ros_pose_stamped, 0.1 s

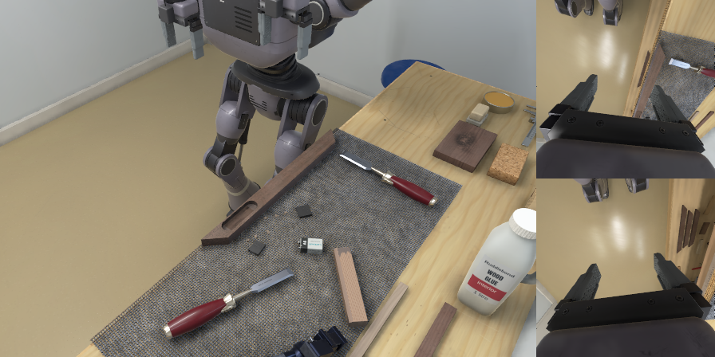R 340 23 185, 0 0 -100, 0 100 0, 94. L 276 295 249, 0 0 -100, 0 100 0, 94. Camera 958 821 677, -55 -46 -70, -64 77 -1
right_pose: {position: {x: 0.3402, y: 0.0230, z: 0.1848}, orientation: {x: 0.000, y: -1.000, z: 0.000, w: 0.000}}
right_gripper: {position: 0.0940}
left_pose: {position: {x: 0.2756, y: 0.2946, z: 0.2492}, orientation: {x: 0.000, y: -1.000, z: 0.000, w: 0.000}}
left_gripper: {position: 0.0940}

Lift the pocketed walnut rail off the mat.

left_pose: {position: {x: 0.2764, y: 0.2967, z: 0.2492}, orientation: {x: 0.009, y: -1.000, z: 0.003, w: -0.002}}
